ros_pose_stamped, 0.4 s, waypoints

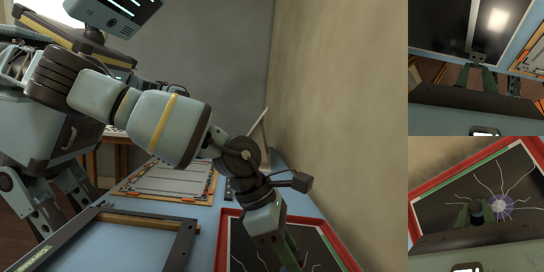R 747 -417 32, 55 -12 -82, -25 -97 -2, 26. L 311 320 78, -21 0 -98, 1 -100 0, 29. Base. Camera 625 -767 311, -13 97 -19, 99 14 5
right_pose: {position: {x: 0.7474, y: -0.4165, z: 0.0318}, orientation: {x: 0.947, y: -0.122, z: 0.296, w: 0.027}}
right_gripper: {position: 0.0260}
left_pose: {position: {x: 0.3113, y: 0.3198, z: 0.0781}, orientation: {x: -0.994, y: -0.006, z: 0.106, w: 0.001}}
left_gripper: {position: 0.0287}
base: {forward: 0.0000, left: 0.0000, turn_left: 0.000}

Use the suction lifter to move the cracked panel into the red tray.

right_pose: {position: {x: 0.7453, y: -0.4214, z: 0.0358}, orientation: {x: 0.936, y: -0.156, z: 0.305, w: -0.078}}
right_gripper: {position: 0.0000}
left_pose: {position: {x: 0.3113, y: 0.3197, z: 0.0782}, orientation: {x: -0.994, y: -0.006, z: 0.106, w: 0.001}}
left_gripper: {position: 0.0003}
base: {forward: 0.0001, left: 0.0001, turn_left: 0.000}
